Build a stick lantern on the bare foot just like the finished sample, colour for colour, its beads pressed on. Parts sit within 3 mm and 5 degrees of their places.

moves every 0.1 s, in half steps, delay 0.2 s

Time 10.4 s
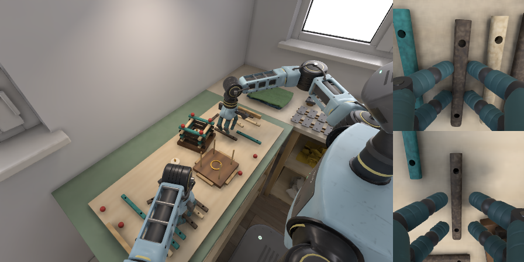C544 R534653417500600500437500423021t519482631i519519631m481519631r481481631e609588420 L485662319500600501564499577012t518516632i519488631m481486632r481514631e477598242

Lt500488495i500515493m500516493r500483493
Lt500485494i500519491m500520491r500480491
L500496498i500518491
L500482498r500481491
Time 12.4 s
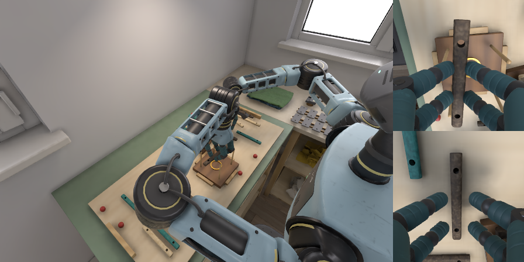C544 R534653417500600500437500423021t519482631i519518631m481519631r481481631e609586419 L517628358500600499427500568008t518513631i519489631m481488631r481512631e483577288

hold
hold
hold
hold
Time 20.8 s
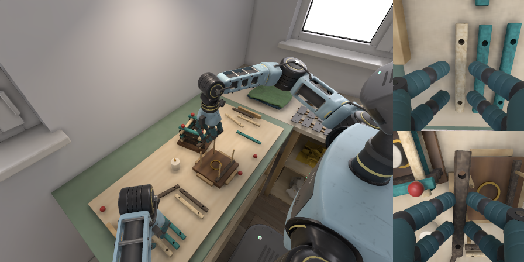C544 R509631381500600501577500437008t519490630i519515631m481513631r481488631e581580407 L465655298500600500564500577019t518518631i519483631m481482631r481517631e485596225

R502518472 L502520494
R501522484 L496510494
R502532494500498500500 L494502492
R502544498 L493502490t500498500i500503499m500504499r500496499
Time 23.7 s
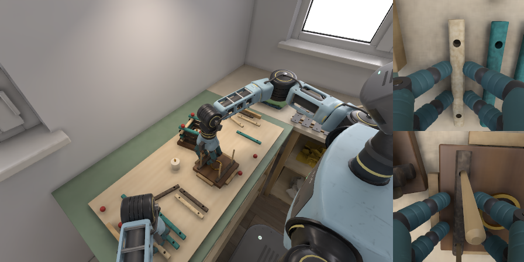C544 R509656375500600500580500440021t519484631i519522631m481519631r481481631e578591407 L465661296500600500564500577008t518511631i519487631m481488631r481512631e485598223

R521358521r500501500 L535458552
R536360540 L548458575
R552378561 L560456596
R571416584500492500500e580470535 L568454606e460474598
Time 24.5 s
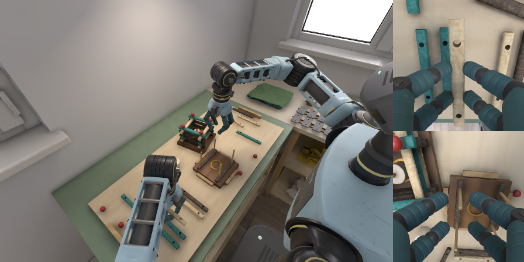C544 R521625390499600500584501445021t519482631i519519631m481518631r481482631e591578413 L478648318500600500564500577008t518511631i519487631m481488631r481512631e478594239

R603562620500400498500 L575452613
R601564618502392498500 L573450613
R601564618502386500500 L574452611
R599564618502386500500 L570454606
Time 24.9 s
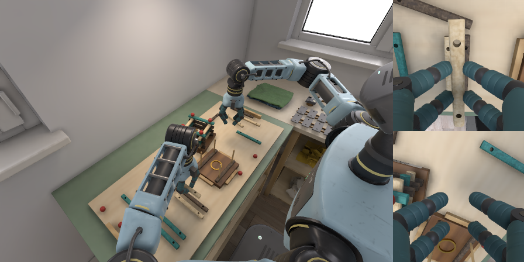C544 R536633410500600499599500487021t519482631i519519631m481518631r481482631e610584419 L489640336500600499564501577008t518511631i519487631m481488631r481512631e474589259

R599564618502388500500 L564460596
R597562616502398500500 L553466579
R594558610502412500500 L541474559
R581550593502432498500 L526484536
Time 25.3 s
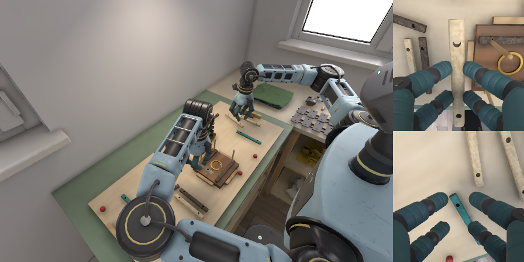C544 R552643429499600499589501546021t519482631i519519631m481518631r481482631e626591420 L500633353500600499564501577008t518511631i519487631m481488631r481512631e477585278

R560536568502452498500
R538522542502472498500
R519510521502486500500 L500498498
hold
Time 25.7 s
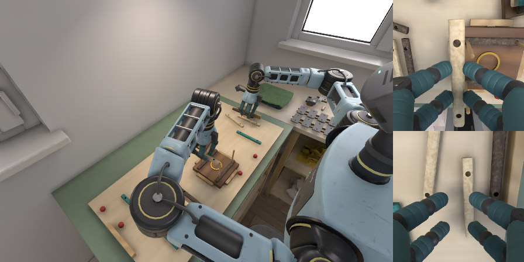C544 R564651443500600499566501575021t519482631i519519631m481518631r481482631e636595418 L504631360500600500564501577008t518511631i519487631m481488631r481512631e480584287

hold
hold
hold
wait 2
R500498496 L498500496
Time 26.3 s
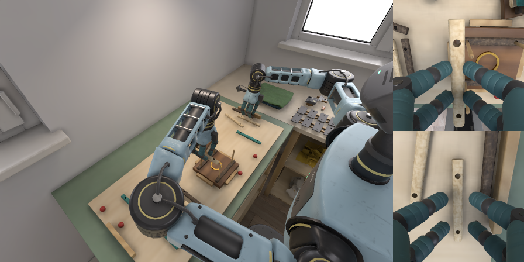C544 R566652445500600500563500577021t519482631i519519631m481518631r481482631e637595418 L504631360500600500564500577008t518511631i519487631m481488631r481512631e480584287

R498498494 L496500494
hold
hold
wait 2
R502504494 L516500497
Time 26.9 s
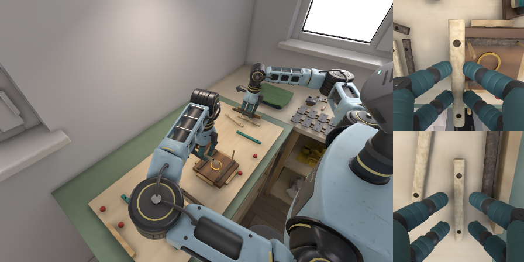C544 R565652445500600500563500577021t519482631i519519631m481518631r481482631e637595418 L503631359500600500564500577008t518511631i519487631m481488631r481512631e480584287

R506512492 L530502498500502500500
R511526489 L542508499500504500500e507494514
R515534489 L542512499500506500500
R513538491 L532520498
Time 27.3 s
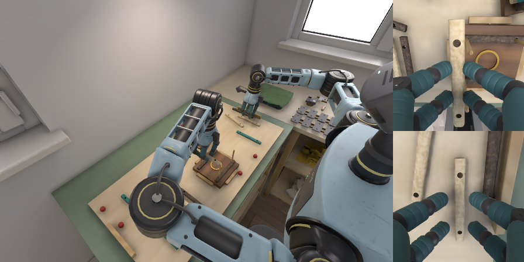C544 R566653444500600500563500577021t519482631i519519631m481518631r481482631e638596418 L506631359500600500564500577008t518511631i519487631m481488631r481512631e480584287

R506538492 L518526497i500518492m500520490r500480490
R502532494 L506542496
R500526496 L502560496
L500582498
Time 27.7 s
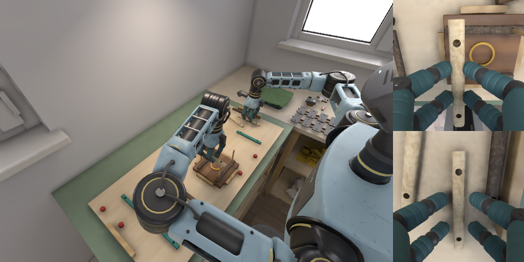C544 R567658443500600500563500577021t519482631i519519631m481518631r481482631e639597417 L511634359500600500566501575008t518511631i519487631m481488631r481512631e481584289

R500506498500502500500 L500592498
L500588498
R500500498 L500572496
L500546496
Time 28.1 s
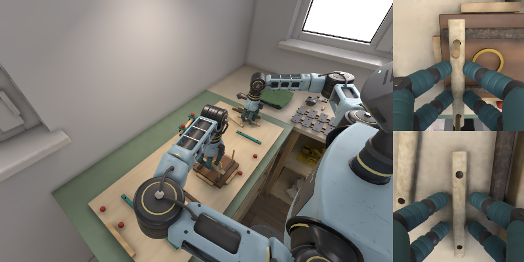C544 R567662443500600500564500577020t519482631i519519631m481518631r481482631e639597418 L511647359500600499566501575008t518511631i519487631m481488631r481512631e480589289

hold
hold
hold
hold
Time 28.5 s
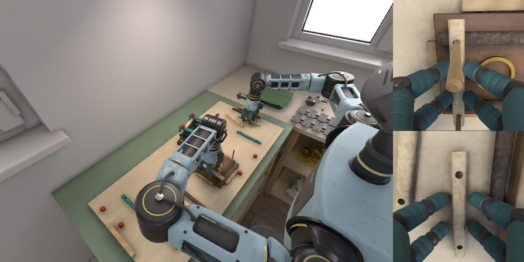C544 R567662443500600500564500577020t519482631i519518631m481518631r481482631e639597418 L511654359500600500566500575008t518511631i519486631m481488631r481512631e480593289

Rt500504500i500495500m500495500r500505500 Lt500494498i500510497m500510496r500490496
Lt500499500i500501500m500501500r500501500
Rt500504501i500495500m500495500r500505500 Lt500502500i500498500m500498500r500502500
Rt500504501i500494500m500494500r500505500 Lt500504500i500496500m500496500r500504500
Rt500505500i500497500r500505500 Lt500504500i500496500m500496500r500504500
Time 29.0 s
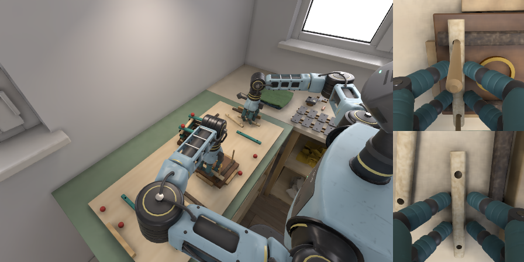C544 R567662443500600500564500577014t519485631i519515631m481516631r481486631e639597418 L511654359500600500566500575011t518512631i519485632m481486631r481514631e480593289

Rt500500499i500500499m500493499r500505499 Lt500503500
R500502496t500504498i500493497m500493497r500504498 Lt500503500i500499500
Rt500509497i500485494m500485494r500511495
Rt500513495i500479491m500479491r500517492
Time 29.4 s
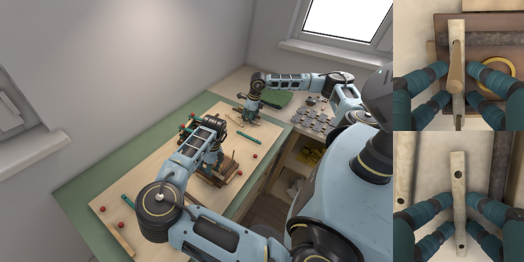C544 R567662443500600500564500577012t519487631i519515632m481516632r481489632e639597418 L511654359500600500566500575019t518516631i519481632m481483631r481517631e480593289

Rt500514494i500478490m500478490r500519491
R500492496t500513494 L500490498
R500478496 L500474498
R493464488i500479490 L498444496
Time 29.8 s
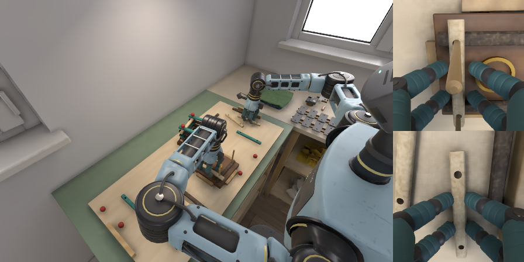C544 R568662443500600500564500577008t519489631i519513631m481514631r481490631e639597418 L511654359500600500566500575020t518518631i519481632m481482631r481518631e480593289

R480454471e490484503 L490406491e500480496
R459450443e476480507 L471378482e496450474
R437446410 L442372468e493444457
R419444385 L409390452500482498500
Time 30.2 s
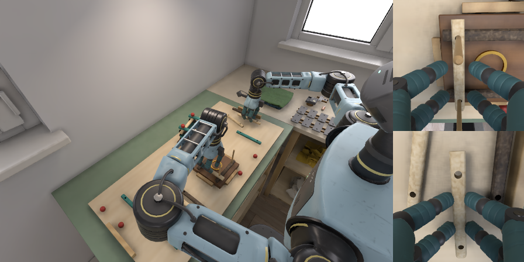C544 R566657441500600500564500577008t519489631i519513631m481514631r481490631e639597418 L510645359500600500566500575020t518518631i519481632m481482631r481518631e480590289

R408442370 L382426437500450498500
R402440364 L364464430500412500500
R400440362 L360498428500382500500
R402440360e384466501 L366528430498364500500
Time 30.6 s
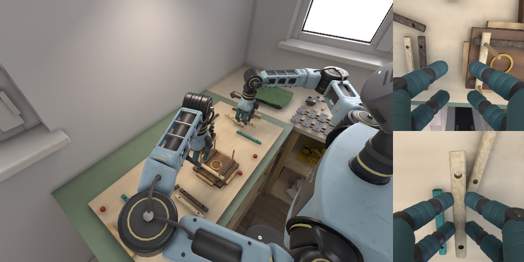C544 R553648424500600500564500577008t519489631i519513631m481514631r481490631e632593419 L496629352501600501555499583020t518518631i519481632m481482631r481518631e478583279

R402442360e378464493 L374552434498358500500
R404442362e373462482 L387578441498368500500
R408444368498498500500e373464472 L409604450498392502500
R421452385 L434608464500424502500
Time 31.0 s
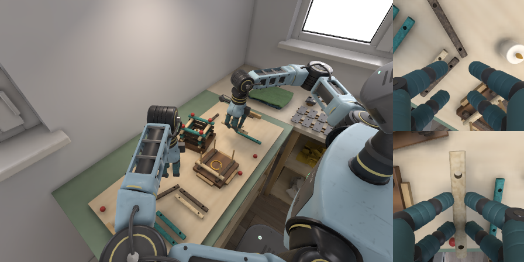C544 R540640405500600501564499577008t519489631i519513631m481514631r481490631e614589420 L477632343501600501497500600020t518518631i519481632m481482631r481518631e475585266

R439462412 L463596478500458502500
R461476442 L485566489
L496534496500494502500
R495494488
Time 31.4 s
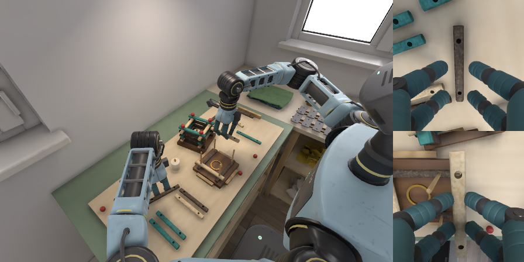C544 R526632387501600500563499577008t519489631i519513631m481514631r481490631e596583416 L464648336501600500449500586020t518518631i519481632m481482631r481518631e474591260

hold
hold
hold
hold
L504500500
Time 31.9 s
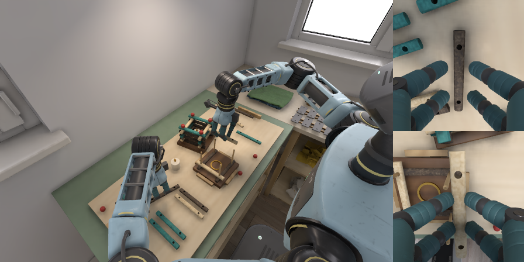C544 R523631383500600500563500577008t519489631i519513631m481514631r481490631e593582414 L464652336500600500447500585020t518518631i519481632m481482631r481518631e474593260

R504500502 L506498502
hold
hold
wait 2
R505500484500502500500 L506506502
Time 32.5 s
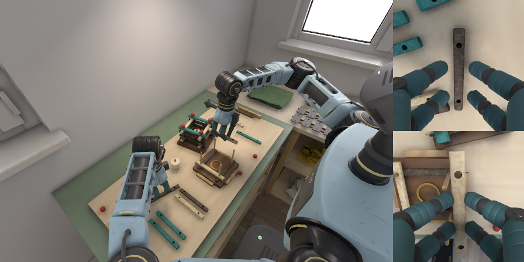C544 R524631383500600500563500577008t519489631i519513631m481514631r481490631e593582414 L464652336500600500447500585020t518518631i519481632m481482631r481518631e474592260

R508504470500506500500 L510514505
R508508460 L514528507
R508512458500508500500 L515536509
R508518470 L514540507
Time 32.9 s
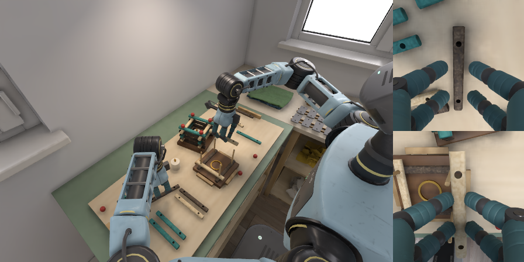C544 R524631382500600500564500577008t519489631i519513631m481514631r481490631e593582414 L465653336500600500447500585020t518518631i519481632m481482631r481518631e474593260

R505526482 L508538504
R504544492 L506532500
R502562496 L502524500
R502582500 L502516500
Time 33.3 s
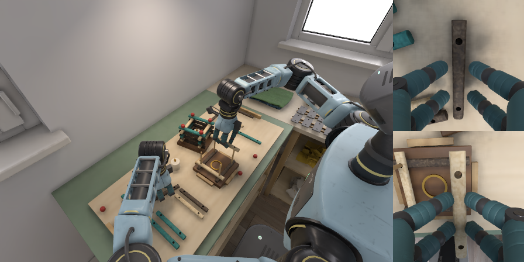C544 R525634376500600500567500574008t519489631i519513631m481514631r481490631e591583414 L466659337500600500447500585020t518518631i519481632m481482631r481518631e474595262

R502592500
R502586500
R502572498
R502546500
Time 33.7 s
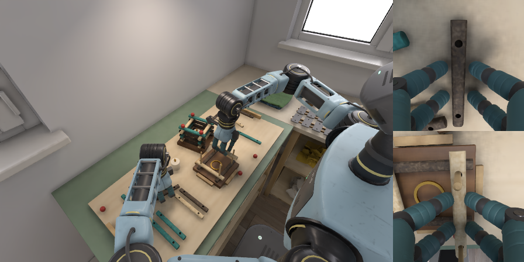C544 R525647376501600500567500574008t519489631i519513631m481514631r481490631e591588414 L466662338500600500447500585020t518518631i519481631m481482631r481518631e474596262

R502522500502500502500t500512495r500519490 Lm500499500
Li500501500
Li500501499r500501500
hold
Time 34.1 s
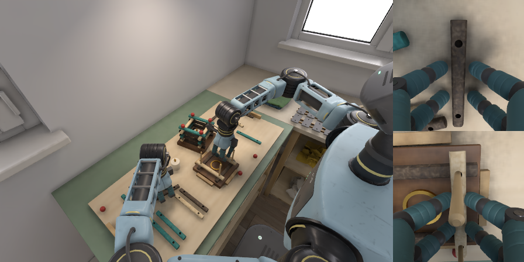C544 R525654376500600500567500574008t519489631i519513631m481514631r481490631e590592415 L466662338500600500447500585021t518518631i519481631m481482631r481518631e474596262

R502500500
Rt500506498i500489496m500489496r500510496 Lt500495500i500504500m500505500r500495500
Rt500501500i500501500m500499500r500499500
Rt500498500i500502500m500502500r500498500 Lt500495500i500504501r500495500
Rt500496500i500504500m500504500r500496500 Lt500495500i500504500m500506499r500495500
